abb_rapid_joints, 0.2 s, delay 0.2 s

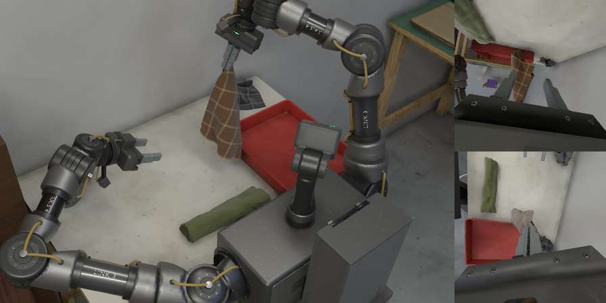R joints 166 6 -138 74 -52 79 -127, 475 -116 361, 15 25 -96, 90 35 24, 2. L joints 112 54 -88 113 -36 34 92, 494 127 170, 7 -87 -48, 100 5 6, 56. Torso joints 455. Base. Camera -474 658 1212, 56 -46 -69, -61 -79 3
T_ROB_R: MoveAbsJ [165.7,6.5,-138.2,73.9,-52.0,79.1,-127.1], vmax, fine, tool0;
T_ROB_R: g_MoveTo 2.2;
T_ROB_L: MoveAbsJ [112.3,53.6,-88.1,112.6,-35.7,34.1,91.6], vmax, fine, tool0;
T_ROB_L: g_MoveTo 56.5;
Set_torso [454.7];
Set_base [0.0,0.0,0.0];

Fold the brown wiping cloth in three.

T_ROB_R: MoveAbsJ [166.1,8.2,-138.2,74.9,-45.4,80.7,-134.8], vmax, fine, tool0;
T_ROB_R: g_MoveTo 0.5;
T_ROB_L: MoveAbsJ [109.0,53.7,-86.2,116.3,-31.3,32.8,94.1], vmax, fine, tool0;
T_ROB_L: g_MoveTo 59.5;
Set_base [0.1,0.0,0.0];
